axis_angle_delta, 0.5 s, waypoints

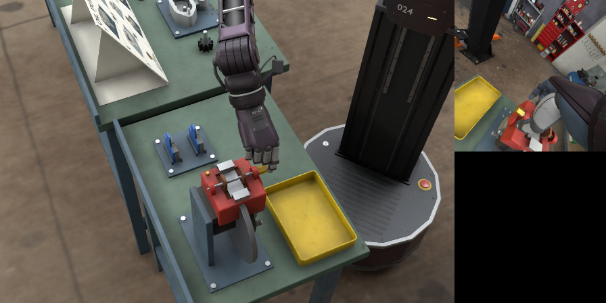R 621 -135 1061, 0 0 -100, 61 79 0, 30, tips 12 10 104, 13 69 105, 5 36 63, -9 34 56, -18 33 50. Base. Camera 1209 114 1952, -51 -29 -81, -48 88 0

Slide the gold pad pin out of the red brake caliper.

position: 0.5 0.1 -2.5; gripper: 2.2; thumb: 0.0 0.6 0.0; index: 0.0 -0.6 0.0; middle: 0.0 0.0 0.0; ring: 0.0 0.0 0.0; little: 0.0 0.0 0.0
base: 0.0 0.0 0.0
